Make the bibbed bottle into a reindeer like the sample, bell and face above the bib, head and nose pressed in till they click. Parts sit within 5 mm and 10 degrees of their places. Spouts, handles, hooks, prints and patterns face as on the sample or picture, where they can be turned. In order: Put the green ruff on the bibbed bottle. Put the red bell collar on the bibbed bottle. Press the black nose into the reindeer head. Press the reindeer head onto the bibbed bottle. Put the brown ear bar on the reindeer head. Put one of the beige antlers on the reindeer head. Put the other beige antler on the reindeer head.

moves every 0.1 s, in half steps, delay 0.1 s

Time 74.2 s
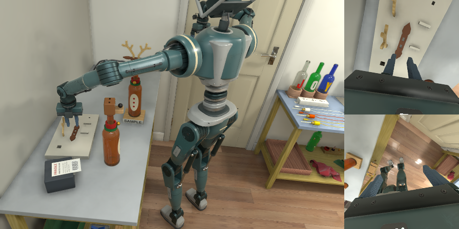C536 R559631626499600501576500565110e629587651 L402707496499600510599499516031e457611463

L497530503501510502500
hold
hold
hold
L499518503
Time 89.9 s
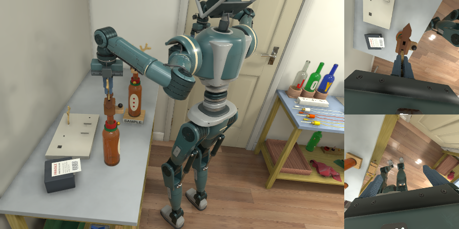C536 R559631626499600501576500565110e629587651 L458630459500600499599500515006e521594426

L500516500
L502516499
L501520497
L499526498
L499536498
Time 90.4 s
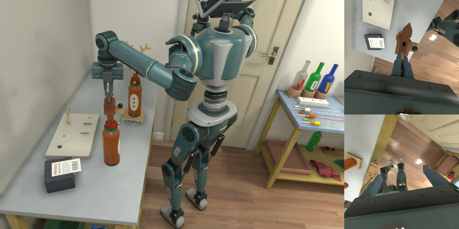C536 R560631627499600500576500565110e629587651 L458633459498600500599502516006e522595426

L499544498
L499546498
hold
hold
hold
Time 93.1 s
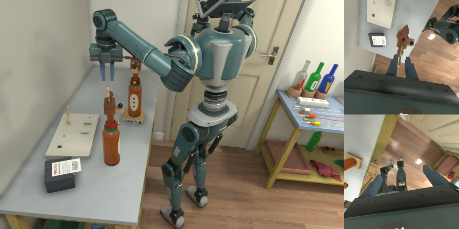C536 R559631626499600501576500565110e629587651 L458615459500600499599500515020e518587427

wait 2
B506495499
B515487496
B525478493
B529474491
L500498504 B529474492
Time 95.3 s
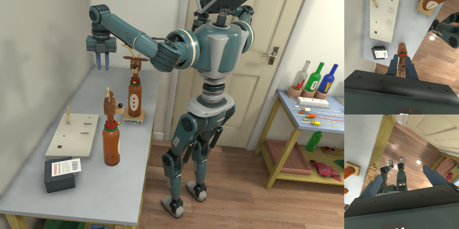C536 R562631646499600501578500563110e633587669 L445620489500600499599500512020e506583451

L422574545498502501500
L425576543
L425580543
L426582541
L428584540
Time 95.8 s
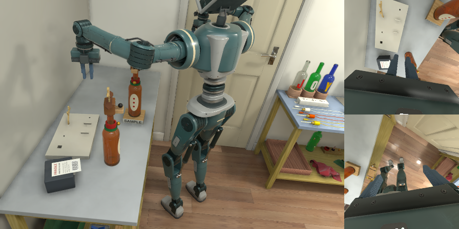C536 R562631646499600501578500563110e633587669 L424639500501600499599499512020e485587458

L430586539498502501500
L430588539
L432588538
L435590536
L437592536499502503500
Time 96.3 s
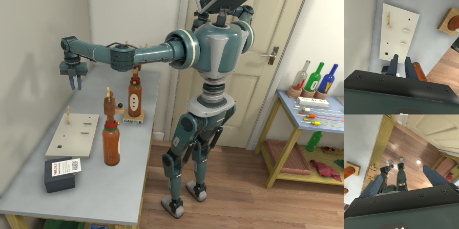C536 R562631646499600501578500563110e633587669 L406661510501600498599499511020e467598471

L441594534
L443596533
L447598529498500501500
L454596524
L468580517499502503500
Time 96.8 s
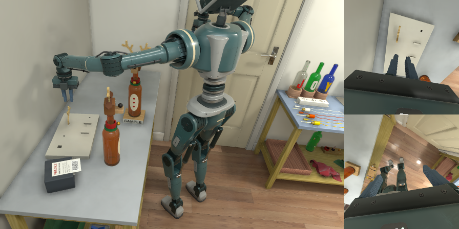C536 R562631646499600501578500563110e633587669 L391686519501600497599499510020e455614488

L482558508
L493528503
L498510501
hold
hold
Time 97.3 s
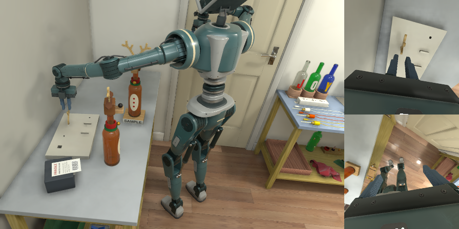C536 R562631646499600501578500563110e633587669 L386699521500600497600500509020e453621497

L498514501
L497532503502500499500
L497554503
L499564503
L500568500
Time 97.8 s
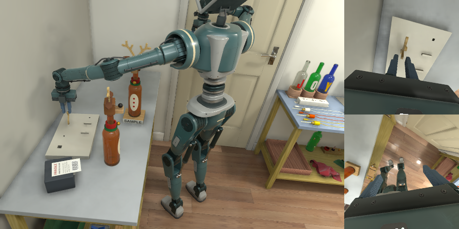C536 R562631646499600501578500563110e633587669 L386707522501600498600500509020e452625500

L500564500
L500550500
L500534500
hold
L500504500
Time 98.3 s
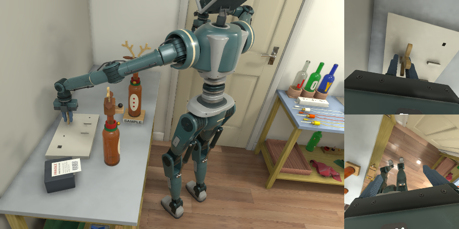C536 R562631646499600501578500563110e633587669 L386720521501600498600500510020e453633510

hold
L500500500500500500481
hold
hold
hold
hold
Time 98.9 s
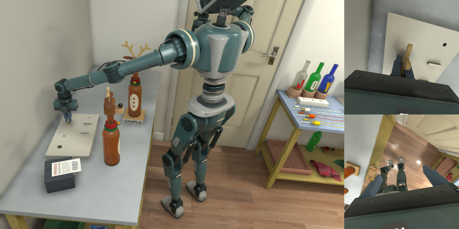C536 R562631646499600501578500563110e633587669 L386720521501600498600500510006e453634511

hold
L500496500
L498478501
L500456500
L502426499e496444443
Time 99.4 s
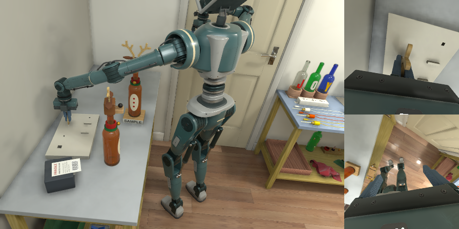C536 R562631646499600501578500563110e633587669 L386717522500600498600500509006e453633509

L504402498
L507390497
L513388494500498500500
L516388491
L518390487502498499500
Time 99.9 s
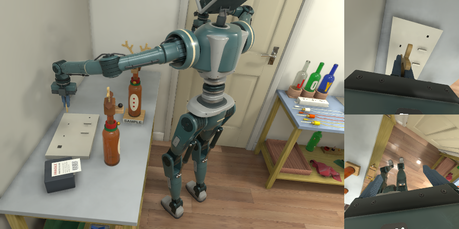C536 R562631646499600501578500563110e633587669 L388691521499600498599501510006e453618494

L524392485
L528392480
L533396476500498500500
L538398472
L543402469501498497500
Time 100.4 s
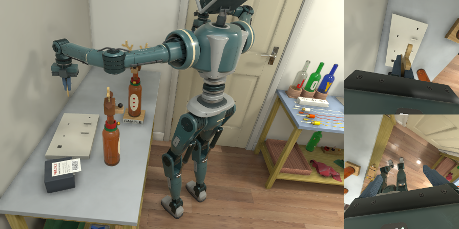C536 R562631646499600501578500563110e633587669 L395663516499600498599501511006e459606480

L548406465501498497500
L554412460502498499500
L559416455
L566422452502498499500
L571430448
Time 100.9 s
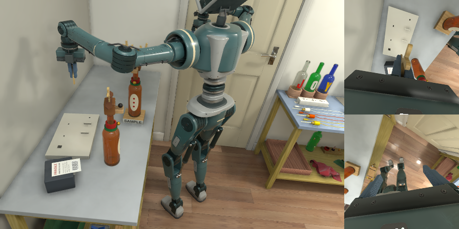C536 R562631646499600501578500563110e633587669 L409639505499600499599501513006e470597468

L575440443501498497500e570476452
L581450441e584468452
L583462437501498497500e597452457
L587472436e607448464
L590482437500498500500
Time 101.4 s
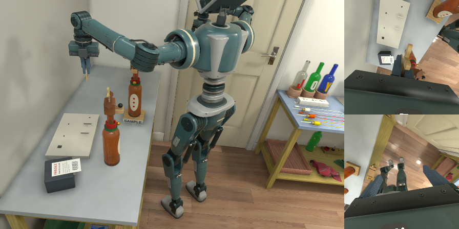C536 R562631646499600501578500563110e633587669 L430626490500600500599500515006e491587455

L590492438
L590502438
L586510443
L570514457e581524489
L547514469e548546489
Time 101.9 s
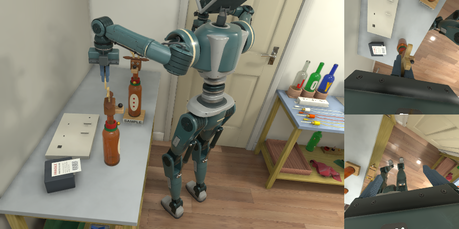C536 R562631646499600501578500563110e633587669 L455626474499600500599501515006e523586448

L524508485e518542492
hold
L500500500
hold
L499502498
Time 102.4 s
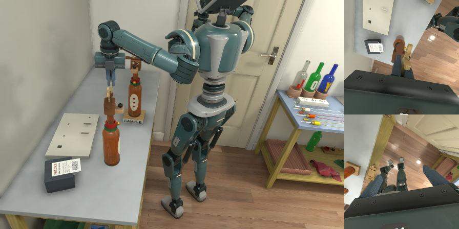C536 R562631646499600501578500563110e633587669 L458628472500600500599500515006e525591447

L495508489
L491514480
L492518484
L496520491
L499518498
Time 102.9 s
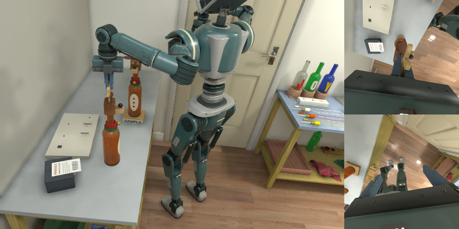C536 R562631646499600501578500563110e633587669 L456631469500600500599500515006e525592447

L500516500e501516497
L501520502e498524496
L501524502e501520497
L500528500500502500500e504518498
L500528500e504518498
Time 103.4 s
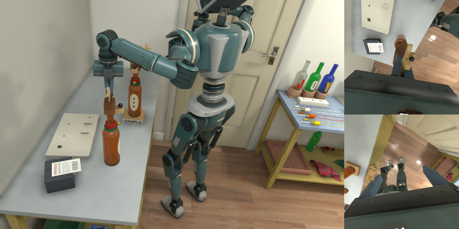C536 R562631646499600501578500563110e633587669 L457635469500600499599500515006e526596447

L500522500e497518499
Le502508499
hold
hold
L500506500
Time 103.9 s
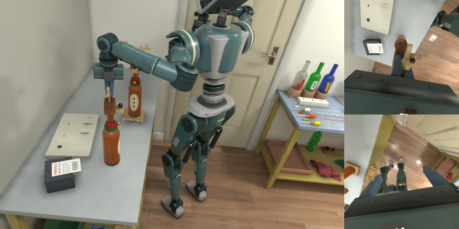C536 R563631646499600501578500563110e633588669 L457638469499600499599501515006e526598446

L500504500502500499510
hold
hold
hold
L500496500
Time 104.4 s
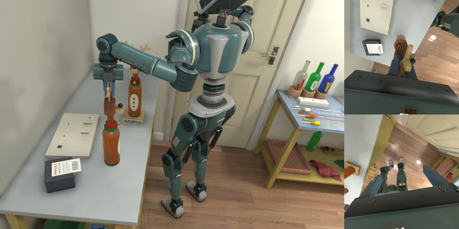C536 R562631646499600501578500563110e633588669 L457638469500600500599500515016e526598446

L500476500
L500452500500500500540
L500422500500500500540
L496400502499500498540e478462504
L484392503499500498536e459460506
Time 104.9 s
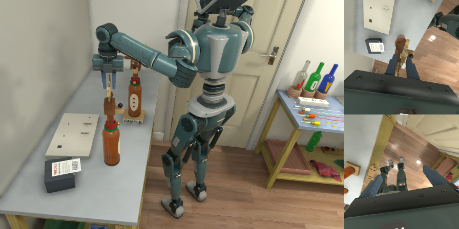C536 R562631646499600501578500563110e633587669 L456623469500600500599500515033e523593447

L464400508e451438514
L432432514e438424524
L405464519e425424533
L389496523e413446536
L391514522e416462537
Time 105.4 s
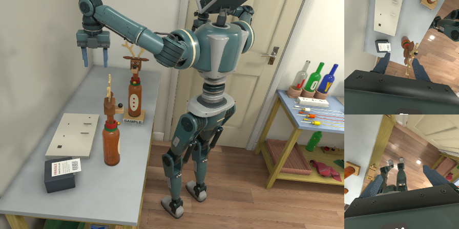C536 R562631646499600501578500563110e633587669 L441607472500600500599500514060e511579452

L414524518e433480531
L441522512
L469514505499498503500
hold
hold
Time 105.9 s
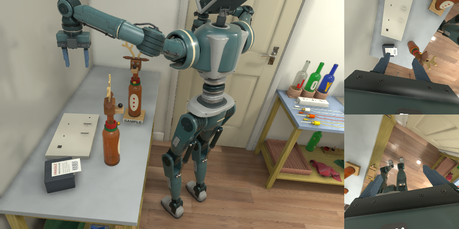C536 R562631646499600501578500563110e633587669 L425612476500600500599500515060e495574458

hold
hold
hold
hold
hold
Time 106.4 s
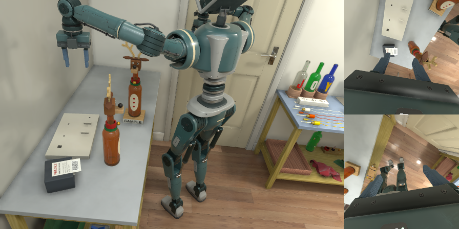C536 R562631646499600501578500563110e633587669 L425612476500600499599500515060e495574458

hold
hold
hold
hold
hold
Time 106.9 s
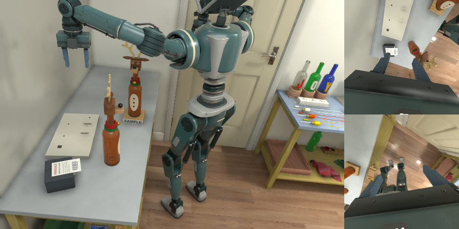C536 R562631646499600501578500563110e633587669 L425612476500600499599500515060e495574458

done
